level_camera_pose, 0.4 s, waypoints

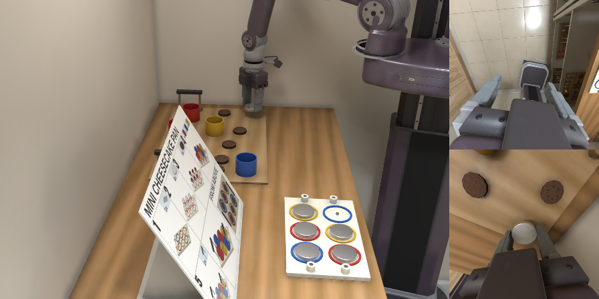R 95 682 1585, 0 100 0, -57 0 82, 50. L 661 500 829, 0 100 0, -95 0 32, 94. Base. Camera 1594, 0 47 88, 100 0 0
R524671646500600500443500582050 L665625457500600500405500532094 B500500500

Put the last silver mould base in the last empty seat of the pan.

R529668606500600500443500582044
